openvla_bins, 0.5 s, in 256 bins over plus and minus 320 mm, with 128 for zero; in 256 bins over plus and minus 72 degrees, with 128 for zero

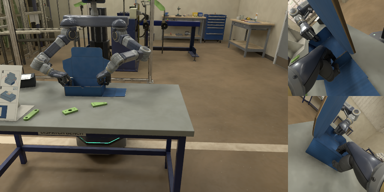R -527 -66 1522, 32 88 35, 95 -30 -12, 8, tips 15 38 122, 24 61 124, 6 61 124, -10 44 57, -22 42 51. L -287 -71 1567, -2 88 47, 99 8 -12, 0, tips 18 -37 106, 19 -51 108, 6 -45 62, -11 -43 56, -22 -42 51. Base. Camera 601, 2 -92 -40

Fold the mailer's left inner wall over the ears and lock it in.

128 129 128 129 123 141 0 128 128 128 128 128 128 128 128 128 128 128 128 128 128 128 128 128 128 128 128 128 0 128 128 128 128 128 128 128 128 128 128 128 128 128 128 128 128 128 128
